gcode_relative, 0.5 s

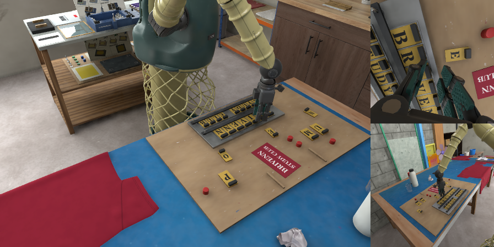R 660 -241 75, -1 0 -100, 67 -75 -1, 34. Base. Camera 1056 -1213 845, -50 58 -64, 76 65 0

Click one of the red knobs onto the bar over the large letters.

G91 G1 X127.2 Y3.0 Z-3.9 A0.3 B-0.2 C-23.5 S33.8
